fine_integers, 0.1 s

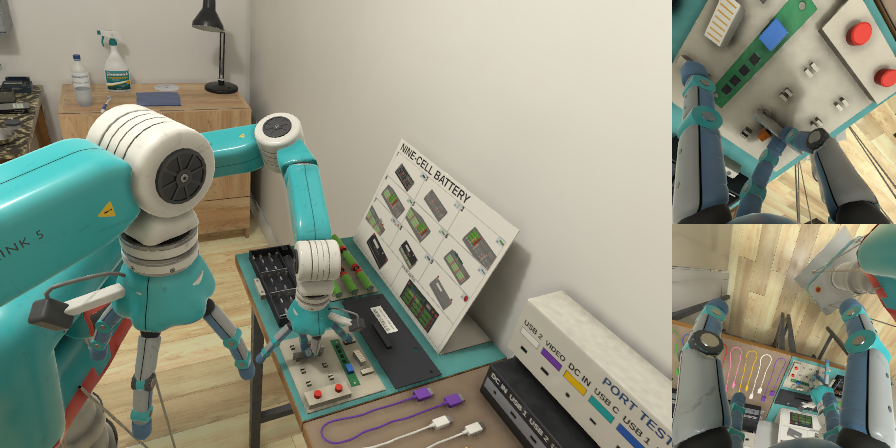R 345 -238 329, 0 0 -100, 0 100 0, 126, tips 0 -73 123, 72 0 123, 0 72 123, -72 0 123. L 464 75 24, 0 0 -100, 45 -89 0, 0, tips 0 5 123, 87 0 116, 0 -6 122, -90 0 113. Base. Camera 484 -544 699, 1 85 -53, 99 6 11
34466,-23810,32931,3,-31398,4,12610,0,-7256,12321,7238,0,12328,0,7238,12328,-7239,0,12327,46359,7483,2415,-30557,-7291,26,0,0,480,12265,8742,0,11577,0,-563,12241,-9027,0,11343,0,0,0

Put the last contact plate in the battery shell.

34474,-23834,32944,2,-31408,3,12610,0,-7253,12323,7235,0,12329,0,7235,12329,-7235,0,12329,46344,7498,2674,-30558,-7295,24,2,0,-355,11786,8647,0,11643,0,624,11500,-8431,0,11742,1,-1,3
